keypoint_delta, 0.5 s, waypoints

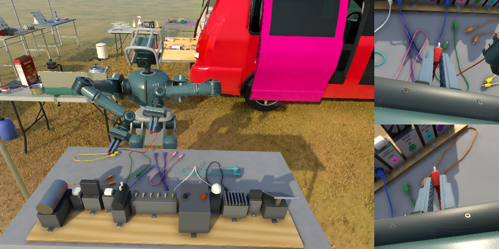R -383 749 943, -37 59 -72, -88 2 47, 12. L -171 653 1010, -17 76 -63, -97 0 26, 12. Base. Camera 894, 1 52 85, 100 -2 0

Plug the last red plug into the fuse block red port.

R488412518555531519572531496 L493506479536497485514498498 B500500500
